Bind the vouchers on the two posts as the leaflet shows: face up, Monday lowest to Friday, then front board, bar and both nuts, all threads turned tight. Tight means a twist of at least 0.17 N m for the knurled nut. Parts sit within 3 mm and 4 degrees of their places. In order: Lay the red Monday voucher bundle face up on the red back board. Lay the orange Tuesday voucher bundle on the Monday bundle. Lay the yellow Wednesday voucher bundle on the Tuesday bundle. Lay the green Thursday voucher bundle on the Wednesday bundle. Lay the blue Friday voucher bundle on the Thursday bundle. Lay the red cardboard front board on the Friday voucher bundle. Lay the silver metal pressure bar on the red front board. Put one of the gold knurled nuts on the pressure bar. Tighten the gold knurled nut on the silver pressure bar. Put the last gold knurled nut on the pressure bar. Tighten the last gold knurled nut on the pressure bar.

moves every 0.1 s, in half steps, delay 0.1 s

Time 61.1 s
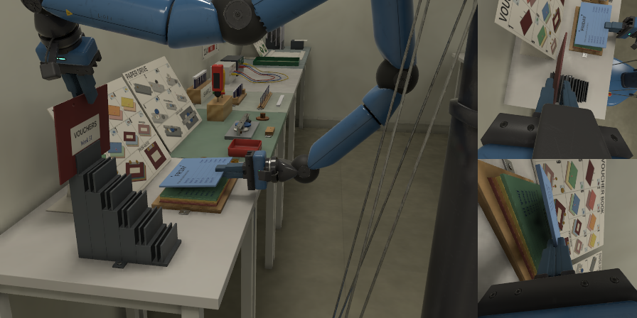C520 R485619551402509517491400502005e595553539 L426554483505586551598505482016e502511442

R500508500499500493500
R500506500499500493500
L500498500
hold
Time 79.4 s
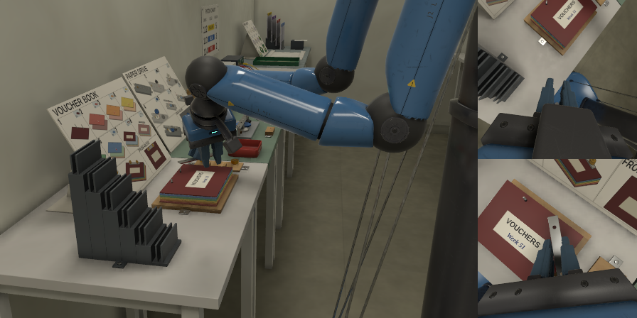C520 R468617572461587469437500578017e559553550 L485589489498585553593482531015e562553436

R486496463500462500500
R488496464500462500500
R488496464500462500500
R489496463499464501500
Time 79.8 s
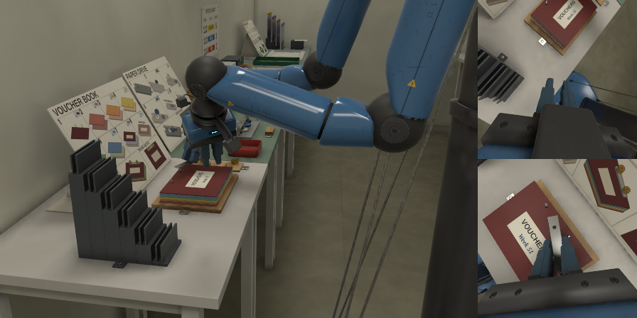C520 R465617564472587459417500556017e551551552 L485589489498585553593482531015e562553436

R489498463499464501500
R489500466500464500500
R489502472500470500500
R489504477500476500500
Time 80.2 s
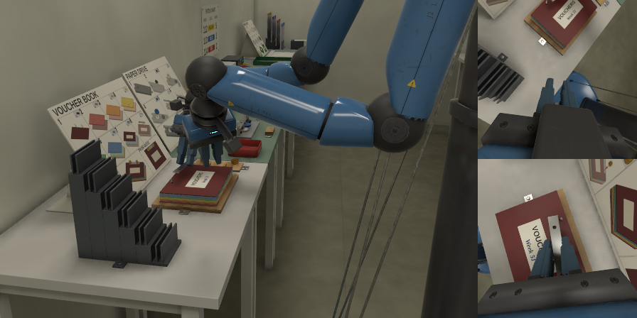C520 R463616556484587452405500531017e543548553 L485589489498585553593482531015e562553436

R493506487500484500500
R494508494500492500500
hold
hold
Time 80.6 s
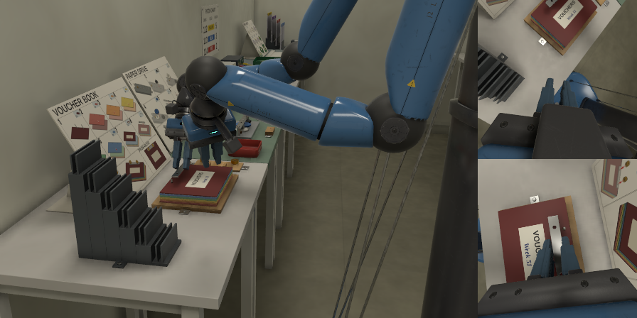C520 R461618553491587451402500518017e538545554 L485589489498585553593482531015e562553436

hold
R497500500
R491502503
R486504505
